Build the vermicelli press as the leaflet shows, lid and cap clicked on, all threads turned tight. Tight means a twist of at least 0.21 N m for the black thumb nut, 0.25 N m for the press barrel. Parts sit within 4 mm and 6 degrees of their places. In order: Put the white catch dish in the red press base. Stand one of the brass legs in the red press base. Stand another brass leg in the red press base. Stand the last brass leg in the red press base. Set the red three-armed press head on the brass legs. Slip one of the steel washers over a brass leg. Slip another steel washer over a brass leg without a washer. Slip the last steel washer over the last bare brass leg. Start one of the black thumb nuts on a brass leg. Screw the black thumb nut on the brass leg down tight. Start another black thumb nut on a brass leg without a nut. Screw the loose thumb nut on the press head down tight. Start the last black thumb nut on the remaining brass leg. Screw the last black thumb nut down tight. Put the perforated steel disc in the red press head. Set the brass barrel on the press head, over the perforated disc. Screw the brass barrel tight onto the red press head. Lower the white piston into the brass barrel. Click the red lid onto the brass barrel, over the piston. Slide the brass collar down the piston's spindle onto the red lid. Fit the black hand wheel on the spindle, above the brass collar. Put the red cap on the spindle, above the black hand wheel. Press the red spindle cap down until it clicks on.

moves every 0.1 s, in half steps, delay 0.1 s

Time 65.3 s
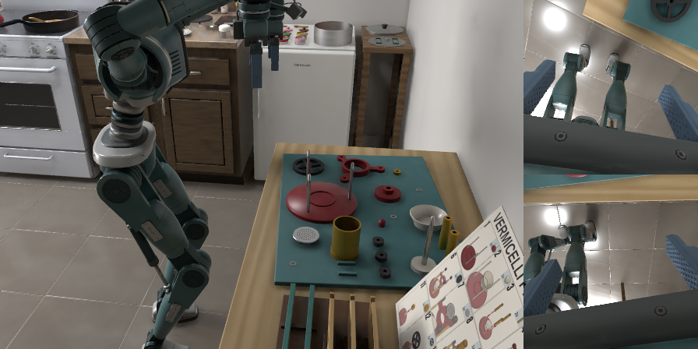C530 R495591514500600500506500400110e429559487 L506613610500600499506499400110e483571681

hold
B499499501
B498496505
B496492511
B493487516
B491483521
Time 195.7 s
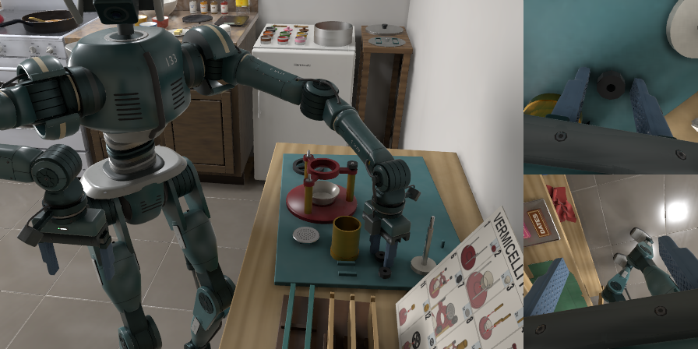C530 R417651424499600499401499513096e343590437 L565684471500600499539499408044e534614539

L500500500500500500460
hold
hold
hold
L500500500500500500466
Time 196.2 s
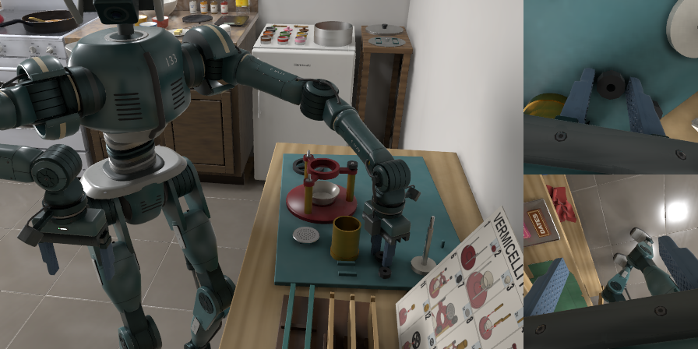C530 R417651424499600499401499513096e343590437 L565684471500600499539499408030e534614539

hold
hold
hold
L499474514500494500500
L495450532500486500500
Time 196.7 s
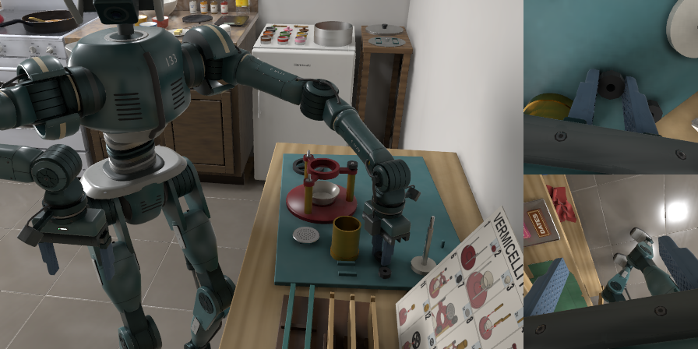C530 R417651424499600499401499513096e343590437 L565684472500600499539499408025e534614539

L489438556500474500500
L479440572501466502500
L472442576499462503500
L465444575499460503500e522468592
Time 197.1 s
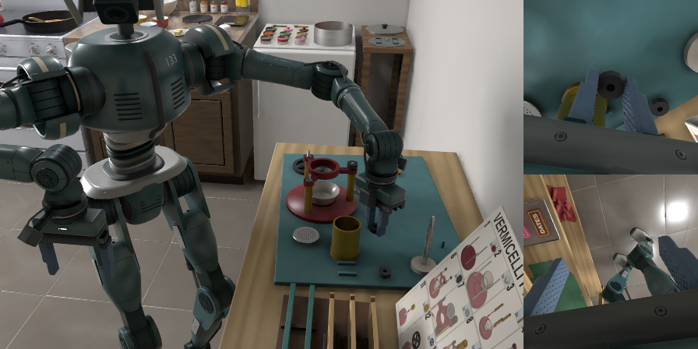C530 R417651424499600499401499513096e343590437 L562671484501600498557498418025e541607555

L456444575501460502500e515466587
L450444572501460502500
L444446566501460502500
L439448560501462502500
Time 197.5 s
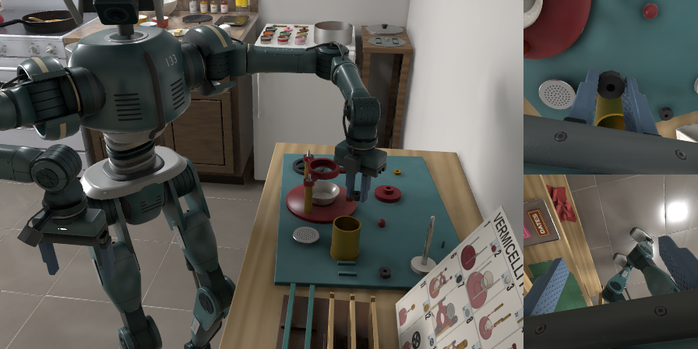C530 R417651424499600499401499513096e343590437 L552658500501600498579498438025e545601574

L432450555501462502500
L426450548501462502500
L422454541502464504500
L427464532501468502500
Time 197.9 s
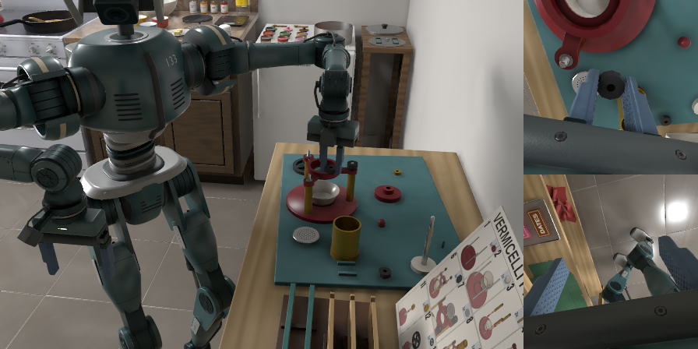C530 R417651424499600499401499513096e343590437 L537647512501600498593498463025e544598587

L444486518501480502500
L468508508
L485512501
L496506500
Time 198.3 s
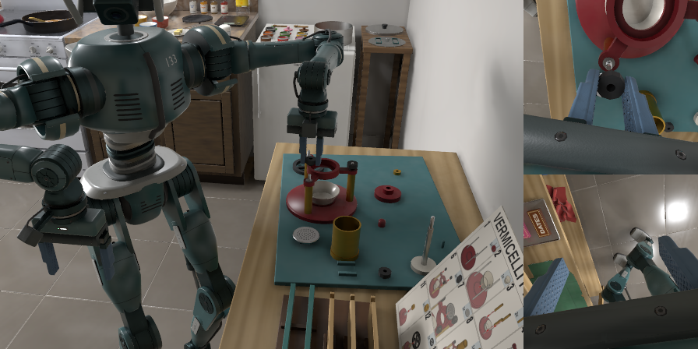C530 R417651424499600499401499513096e343590437 L527646515500600499597499474025e544597590

hold
hold
hold
L500518500
L501536502499500498500
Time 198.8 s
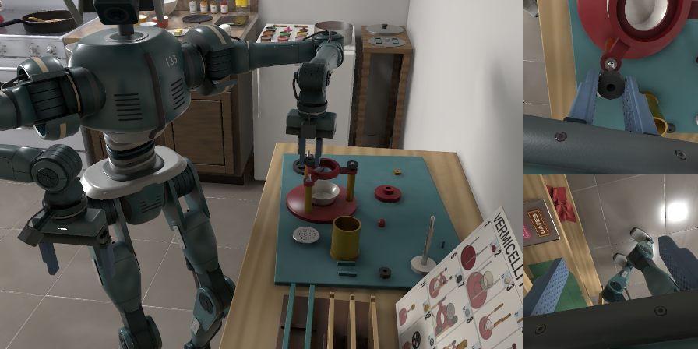C530 R417651424499600499401499513096e343590437 L527646515500600498597499474025e544597590

L501536502
L500526500
L500522500
L500522500
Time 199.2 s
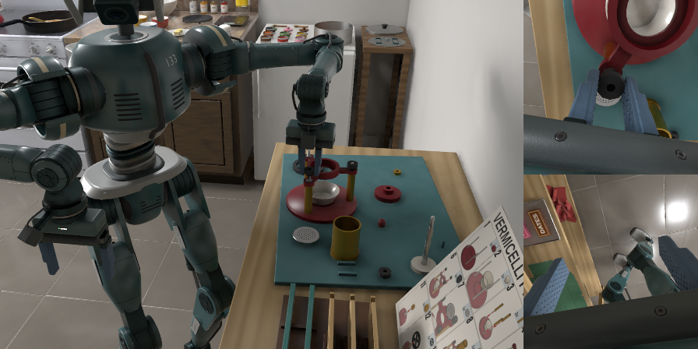C530 R417651424499600499401499513096e343590437 L527653515501600498597499474025e544599590

L500514500
hold
L500504500
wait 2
L500504500502542499500e502494495
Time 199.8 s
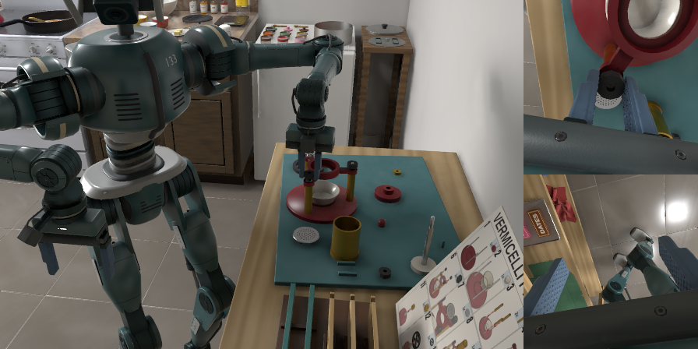C530 R417651424499600499401499513096e343590437 L527655515501600498597499474025e544600590

L500504500502582499500
L500504500502596499500
L500504500502600499500
L500504500501600497500
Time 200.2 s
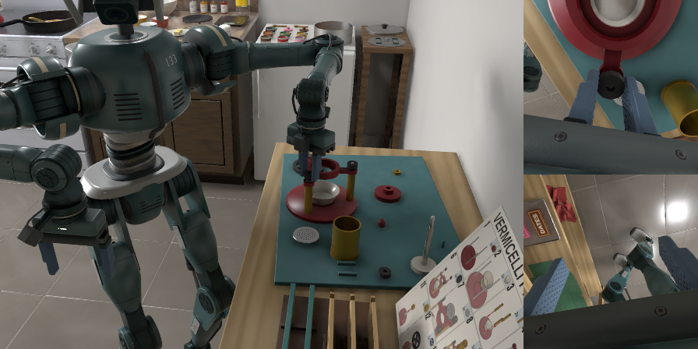C530 R417651424499600499401499513096e343590437 L527655515501600498568498427025e544600590

L500504500499600498500
L500504500500600500500e503494501
L500504500502598499500
L500504500501598497500
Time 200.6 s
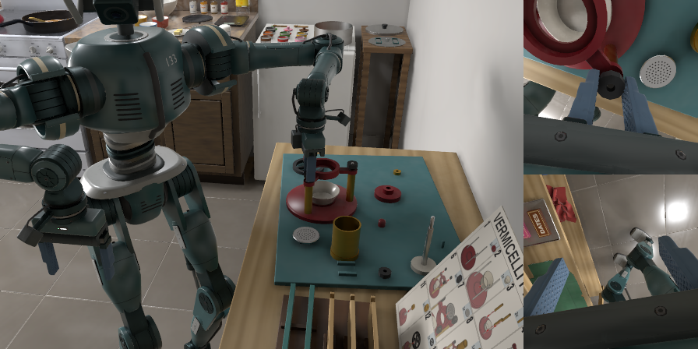C530 R417651424499600499401499513096e343590437 L527655515501600498501498400025e544599590

L500504500502600499500
L500504500502600499500
L500504500500600500500
L500504500502600499500
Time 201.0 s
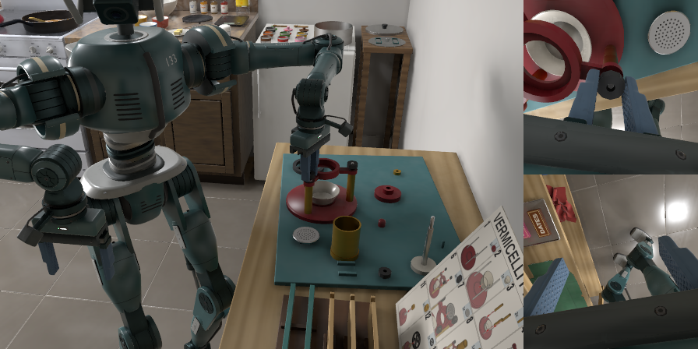C530 R417651424499600499401499513096e343590437 L527655515501600498434499425025e544600590

L500504500502600499500e502496499
L500504500502598499500
L500502500502592499510
L500502500502560499500
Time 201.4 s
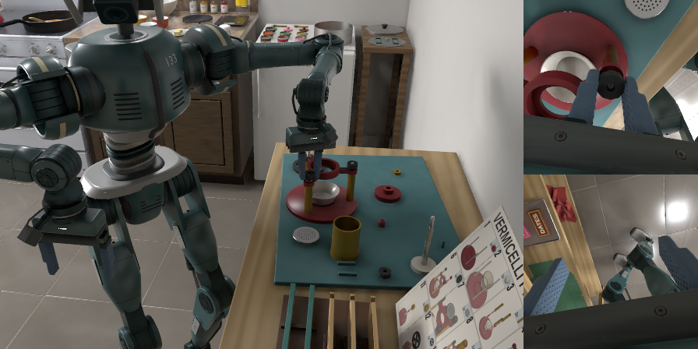C530 R417651424499600499401499513096e343590437 L527655515500600498401500488025e544599590

hold
L500500500
hold
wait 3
L500500500500458500500
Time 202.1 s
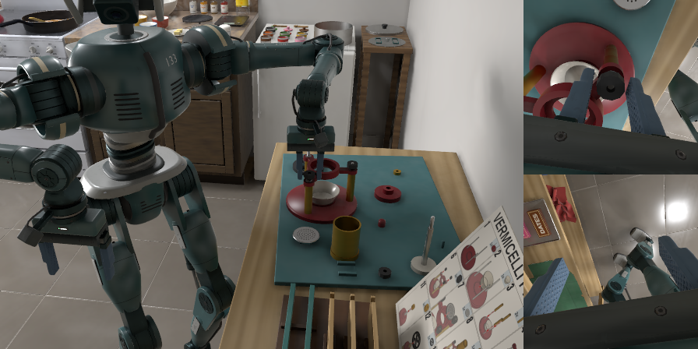C530 R417651424499600499401499513096e343590437 L527656515501600499400501505035e544600590

L500500500498412501500
L500500500498394501500e501496502
Re502506499 L500500500500394500500
L500500500500394500500
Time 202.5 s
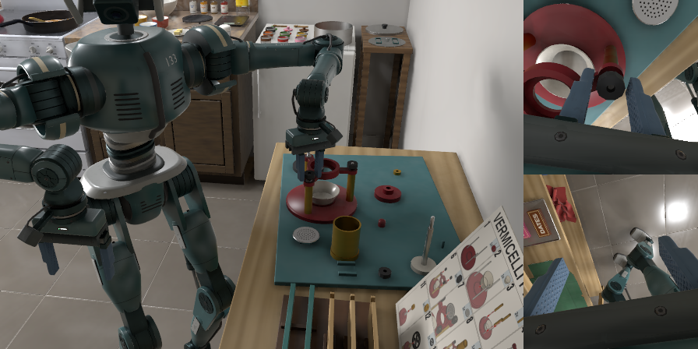C530 R417651424499600499401499513096e343590437 L527656515501600498411500455035e544600590

L500500500498394501500
L500500500498394501500
L500500500498394501500e502496499
L500502500498394501500
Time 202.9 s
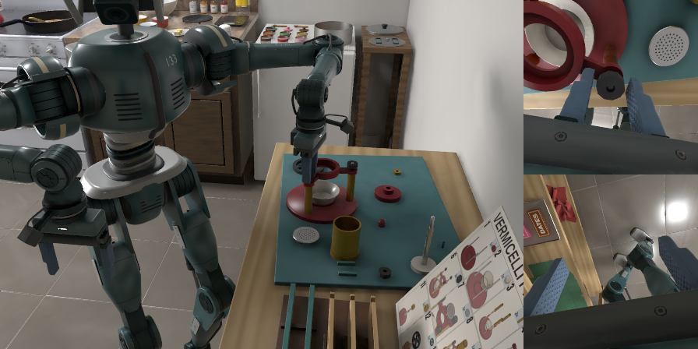C530 R417651424499600499401499513096e343590436 L527656515501600498470499405035e544600590

L500500500498392501500
L500500500501394502500
L500500500501394502500
L500500500498394501500e501496502
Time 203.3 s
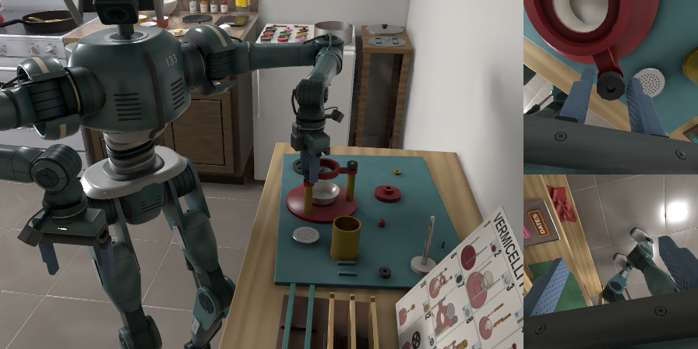C530 R417651424499600499401499513096e343590436 L527656515501600498547498412035e544600590

L500500500498394501500
L500500500498394501500
L500500500500394500500
L500500500500394500500
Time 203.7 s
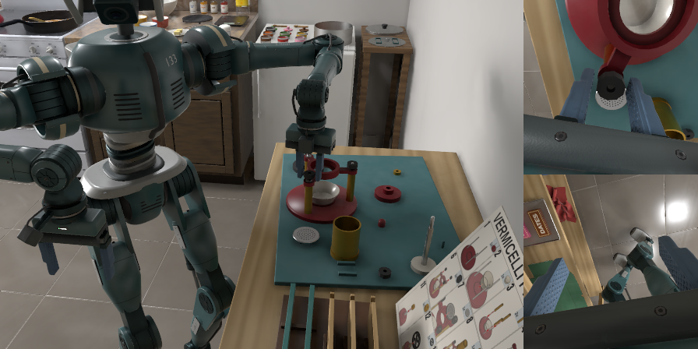C530 R417651424499600499401499513096e343590436 L527656515501600498596499472035e544600590

L500500500500394500500
L500500500498394501500e501494502
L500500500498392501500
L500500500498394501500
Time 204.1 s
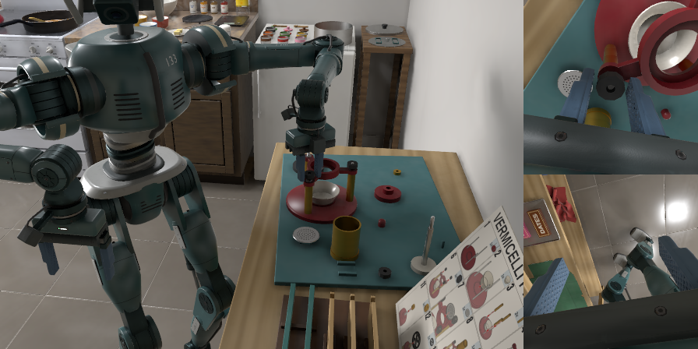C530 R417651424499600499401499513096e343590436 L527656515501600498587500550035e544600590

L500500500500394500500
L500500500500396500500
L500500500498394501500
L500500500498392501500e501496502
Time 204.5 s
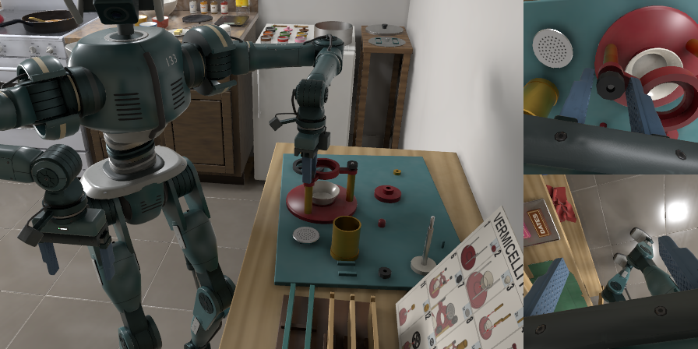C530 R417651424499600499401499513096e343590436 L527656515501600498526501597035e544600590

L500500500500400500481
L500500500500438500500
L500500500500484500500
L500500500500540500500
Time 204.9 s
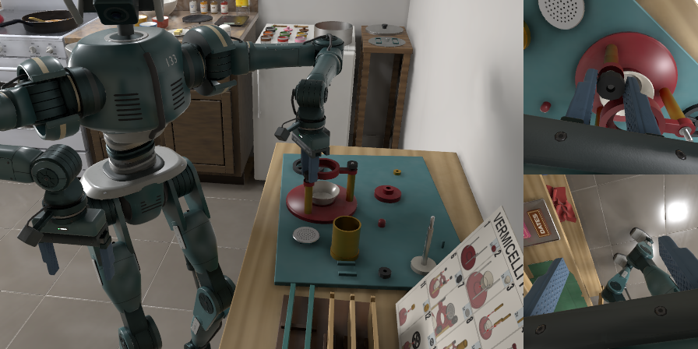C530 R417651424499600499401499513096e343590436 L527656515501600498461502592027e544600590

L500500500500584500500
L500500500500604500500
L500500500502608499500e502494499
L500500500502608499500
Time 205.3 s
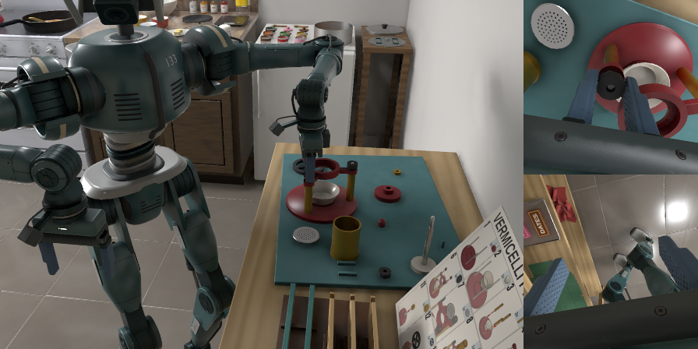C530 R417651424499600499401499513096e343590436 L527656515501600498509502600026e544600590

L500500500502606499500
L500500500502608499500
L500500500502608499500
L500500500501608497500
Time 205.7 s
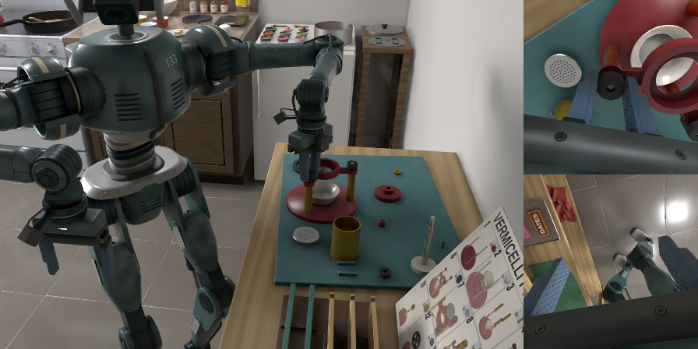C530 R417651424499600499401499513096e343590436 L527656515500600498578501563026e544600590

L500500500501606497500e501494497
L500500500501606497500
L500500500501606497500
L500500500501606497500
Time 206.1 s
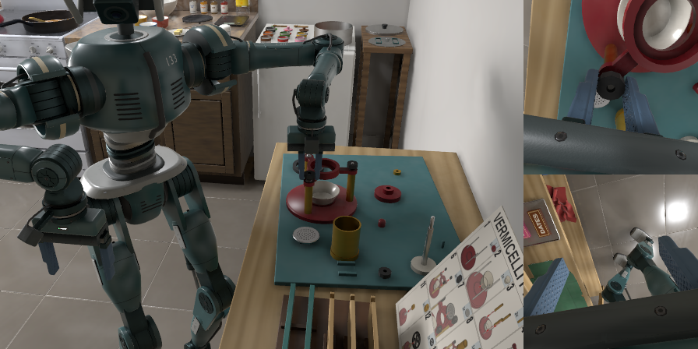C530 R417651424499600499401499513096e343590436 L527656515500600498599500487026e544600590

L500500500501606497500
L500500500501608497500e502496499
L500500500501608497500
L500500500499606498500
